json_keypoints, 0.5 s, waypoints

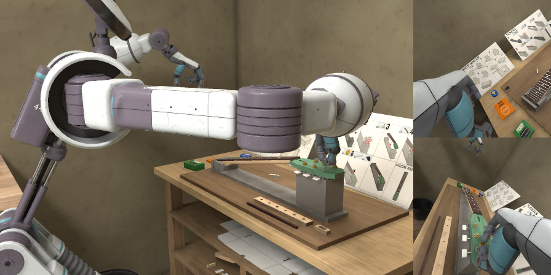R 729 -247 189, -3 9 -100, 28 96 8, 0, tips 24 44 133, 27 72 135, 9 55 82. L 562 517 351, 0 0 -100, -100 0 0, 42, tips 22 -16 147, 21 -101 148, 9 -55 93. Base. Camera -19 -1274 566, 33 92 -23, 94 -35 -4
{"right": {"points": [732.1, -256.9, 308.7, 726.2, -256.1, 188.4, 731.8, -237.0, 190.0], "thumb": [24.2, 43.8, 133.4], "index": [27.2, 72.0, 135.4], "middle": [9.0, 54.7, 81.6]}, "left": {"points": [561.3, 517.3, 471.4, 531.1, 517.0, 351.2, 592.7, 517.1, 351.5], "thumb": [21.8, -15.6, 146.8], "index": [21.5, -100.6, 148.4], "middle": [8.9, -54.6, 92.8]}, "base": [0.0, 0.0, 0.000]}

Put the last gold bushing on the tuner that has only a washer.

{"right": {"points": [731.6, -256.6, 302.2, 725.7, -255.9, 181.9, 731.3, -236.7, 183.4], "thumb": [25.1, 47.7, 131.5], "index": [27.9, 68.0, 133.4], "middle": [9.0, 54.3, 82.4]}, "left": {"points": [561.0, 517.4, 471.5, 530.8, 517.0, 351.3, 592.4, 517.1, 351.6], "thumb": [20.9, -16.4, 146.6], "index": [21.4, -100.5, 148.4], "middle": [8.9, -54.6, 92.3]}, "base": [0.1, 0.0, 0.000]}
